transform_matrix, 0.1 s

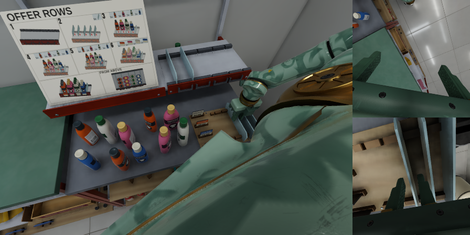R 206 -516 859, 0 0 -100, -44 -90 0, 24. L 325 379 1350, 1 1 -100, -43 90 0, 110. Base. Head -41 56. Camera 91 -47 1455, 42 -36 -83, -66 -75 0
right matrix: 0.899 -0.438 0.002 0.206 -0.438 -0.899 -0.005 -0.516 0.003 0.003 -1.000 0.859; gripper: 0.024
left matrix: -0.902 -0.431 0.007 0.325 -0.431 0.902 0.005 0.379 -0.009 0.002 -1.000 1.350; gripper: 0.110
base: 0.000 0.000 0.000
head: -0.717 0.986

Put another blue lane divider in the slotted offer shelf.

right matrix: 0.899 -0.438 0.002 0.206 -0.438 -0.899 -0.006 -0.516 0.005 0.005 -1.000 0.845
left matrix: -0.902 -0.431 0.007 0.324 -0.431 0.902 0.005 0.379 -0.009 0.002 -1.000 1.350
